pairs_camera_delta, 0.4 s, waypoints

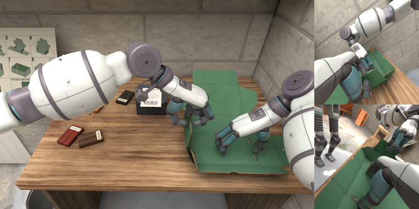R 266 143 654, 0 75 66, -100 -1 2, 87, tips 21 4 153, 30 111 155, 6 111 155. L 103 62 614, 11 76 64, -99 7 10, 6, tips 24 -38 133, 27 -74 134, 9 -55 84. Base. Camera 1379, -1 -76 -65

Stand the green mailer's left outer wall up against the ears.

R: position x=+0 y=+12 z=+10 rotation rx=-0.9 ry=+1.6 rz=-1.4 grip=+1 thumb thumb_x=+0 thumb_y=+2 thumb_z=-1 index index_x=+0 index_y=-2 index_z=-1 middle middle_x=-2 middle_y=+8 middle_z=+3 | L: position x=-23 y=-3 z=+1 rotation rx=-0.3 ry=+4.2 rz=-5.0 grip=+8 thumb thumb_x=+0 thumb_y=+5 thumb_z=+0 index index_x=-1 index_y=-8 index_z=+1 middle middle_x=+0 middle_y=+1 middle_z=+7 | base forward=+0 left=+0 turn_left=+0.0
